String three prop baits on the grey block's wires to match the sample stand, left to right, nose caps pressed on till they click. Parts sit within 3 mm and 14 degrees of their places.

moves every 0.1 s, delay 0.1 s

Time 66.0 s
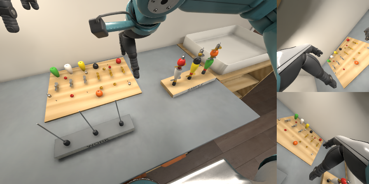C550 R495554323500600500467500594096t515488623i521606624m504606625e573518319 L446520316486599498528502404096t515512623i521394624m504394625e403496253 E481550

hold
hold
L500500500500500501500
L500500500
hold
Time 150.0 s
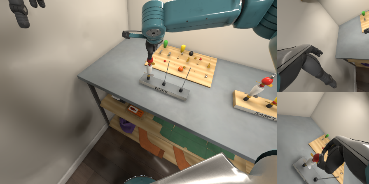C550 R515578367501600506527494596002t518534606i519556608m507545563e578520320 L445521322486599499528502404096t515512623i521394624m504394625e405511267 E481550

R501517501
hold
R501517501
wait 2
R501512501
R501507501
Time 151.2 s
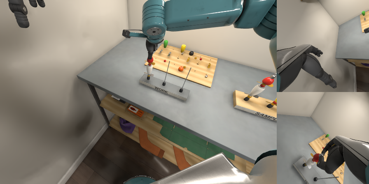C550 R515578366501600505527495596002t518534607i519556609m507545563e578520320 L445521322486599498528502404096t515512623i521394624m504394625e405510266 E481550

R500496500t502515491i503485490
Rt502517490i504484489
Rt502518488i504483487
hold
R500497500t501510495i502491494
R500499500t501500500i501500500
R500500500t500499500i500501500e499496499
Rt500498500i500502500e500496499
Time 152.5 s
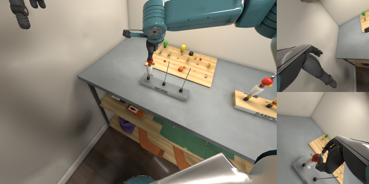C550 R516578367501600505527495596012t518526607i518563609m507544565e578519320 L445521322486599498528502404096t515512623i521394624m504394625e405511267 E481550

R526486496501504500500t499498499i499505499m500500506
R532484498502508501500m500500505
R535483501503513502500
R536484505504517502500m500500502
R536486509504519502500e513496492
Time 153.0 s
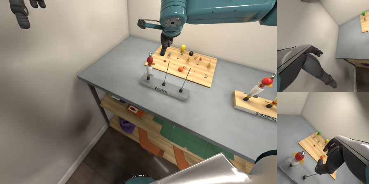C550 R531570366500600509541492591020t517522606i517571608m507544573e589518315 L445521322486599498528502404096t515512623i521394624m504394625e405511267 E481550

R536489512504519502500
R537493514504519502500
R536499515504518502500
R535505516505518502500
R534511516505519502500
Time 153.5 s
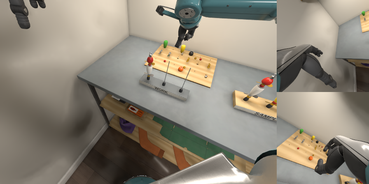C550 R550566373499599516569489571020t517522606i517571608m507544574e596518312 L445521322486599498528502404096t515512623i521394624m504394625e405511267 E481550

R532516516505519502500e503507500
R530520516504518502500
R529521516505518502500
R529523516505518502500
R528523515505518502500
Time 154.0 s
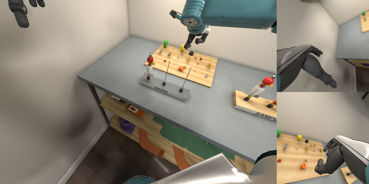C550 R566575382502597524589487543020t517522606i517571608m507544574e598523312 L445521322486599498528502404096t515512623i521394624m504394625e405510266 E481550

R527523515504518502500
R527523516504519502500e491511507
R527524516505519502500e489511508
R527523516505518502500e488512508
R528523516505518503500e488515508
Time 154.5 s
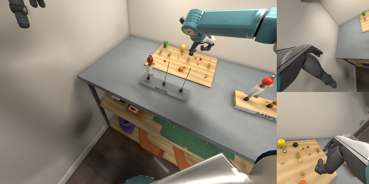C550 R581587391508595530599489510020t517522606i517571608m507544574e594529315 L445521322486599498528502404096t515512623i521394624m504394625e405510267 E481550

R528523516505518503500e484516510
R528525515505518502500e481518510
R529525515504517502500e478521509
R528526512503513501500e479522507
R526526507502507500500
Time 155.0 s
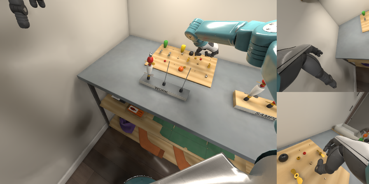C550 R596600399513593534597494478020t517522606i517571608m507544574e585538320 L445521322486599498528502404096t515512623i521394624m504394625e405511266 E481550

R521522502501503500500
R514515499
R507508498
R504505499
hold
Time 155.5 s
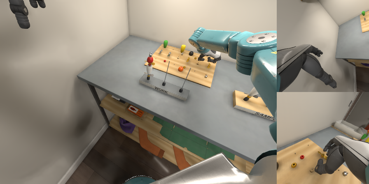C550 R604609400515593534596495473020t517522606i517571608m507544574e582546321 L445521322486599498528502404096t515512623i521394624m504394625e405511267 E481550

R501501500
hold
hold
R507506496t501505500i501495500
R513512492
R514515492i500495500
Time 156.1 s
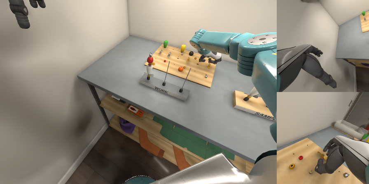C550 R607611399515593534596495473016t517525606i517568608m507544574e583546320 L445521322486599498528502404096t515512623i521394624m504394625e405511267 E481550

R510515495t500502500i500495500
R504511498i500495500
R501507499t500502500i501495500
R500503500t500503500i500495500
Rt500504500i500495500
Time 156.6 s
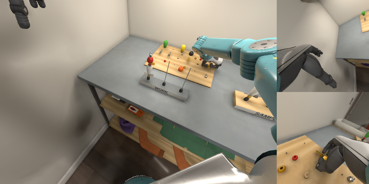C550 R610617397515593534596495473008t517529606i518561608m507544574e586549319 L445521322486599498528502404096t515512623i521394624m504394625e405511267 E481550

Rt500504500i500495500
R500499500t500504500i500495500
R500496500t501500500i500497500
R500491500t501501499i501498499
R498485499t501503498i501497497m500500498
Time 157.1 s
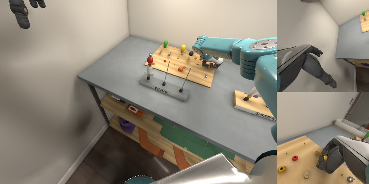C550 R610616397515593534596495473003t518531607i518556609m507544574e586549319 L445521322486599498528502404096t515512623i521394624m504394625e405511267 E481550

R495479497500499500500t500506497i501495496m500500497
R487474492500496500500m500500497
R479473487500493500500t500505498i501493497m500500497e523475490
R475477484500488500500m500500497
R475482483500484500500m500500497
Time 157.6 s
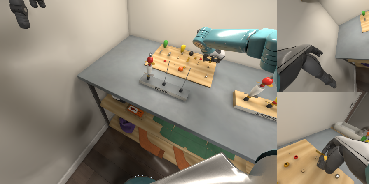C550 R603604393512592536598494481001t518534606i519556608m507544570e594540316 L445521322486599498528502404096t515512623i521394624m504394625e405511267 E481550

R475486484500481501500
R475487484500481501500m500500497
R474487484499481500500
R474486484499481500500m500500497
R474486485500481500500
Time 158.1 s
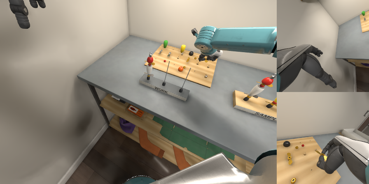C550 R590596384500593538599494514001t518534606i519556608m507544566e606535308 L445521322486599498528502404096t515512623i521394624m504394625e405511267 E481550

R475487485500481500500m500501498
R475487485500481500500e512495488
R475487484499481501500e511495488
R475486484499482501500
R475487485500481500500
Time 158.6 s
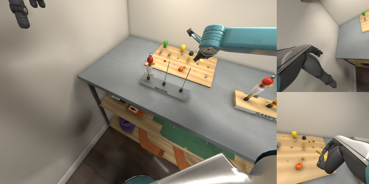C550 R576589376487593535588495547002t518534606i519556608m507545563e614533301 L445521322486599498528502404096t515512623i521394624m504394625e405511267 E481550

R475487485500481500500
R474486485500481500500
R474486485500481501500
R475486485500481501500
R475487485499481500500
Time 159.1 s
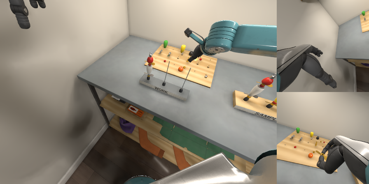C550 R562582368475592529567495574002t518534606i519556608m507545563e618533296 L445521322486599498528502404096t515512623i521394624m504394625e405511267 E481550

R474487485499482500500
R474486486500482500500
R474487485500481500500
R472487484500481501500e500494499 Le500501500
R471487484500483501500
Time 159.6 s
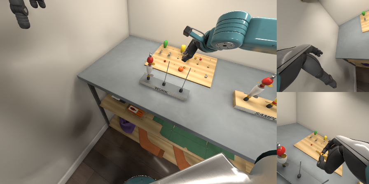C550 R548575359468593519539495592002t518534606i519556608m507545563e620532294 L445521322486599498528502404096t515512623i521394624m504394625e405511267 E481550

R472492487500489500500
R476499491500495500500
R486506498
R496508504
R501507505
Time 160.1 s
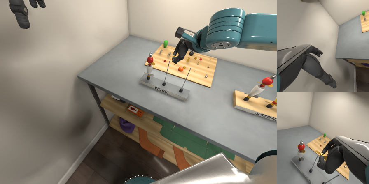C550 R537573355465593515526494596002t518534606i519556608m507545563e616529297 L445521322486599498528502404096t515512623i521394624m504394625e405511267 E481550

R502504503
hold
R500501501
hold
R500500500
hold
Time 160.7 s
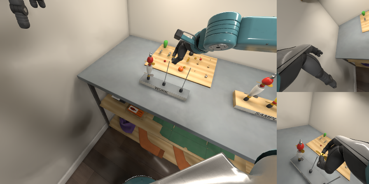C550 R537575356465592515526495596002t518534606i519556608m507545563e616530298 L445521322486599498528502404096t515512623i521394624m504394625e405511267 E481550

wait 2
R496501500500501500500
R493502500500502500500
R492503500500502500500
R494503501500502500500
R496504501500502500500
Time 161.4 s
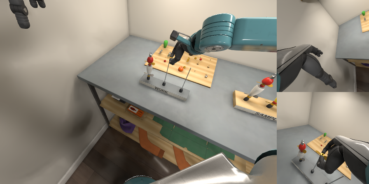C550 R535576356465592515528495596002t518534606i519556608m507545563e614529300 L445521322486599498528502404096t515512623i521394624m504394625e405511267 E481550

R498505500
R499506500
R500507500
R500510500
R500515500
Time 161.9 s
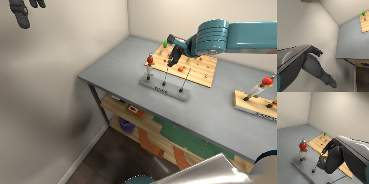C550 R534579356465592516529495595002t518534606i519556608m507545563e613529301 L445521322486599498528502404096t515512623i521394624m504394625e405511267 E481550

R500523499e497505503
R500531500e497506504
R500541500e495512506
R501547500e494516507
R501544500e492513508
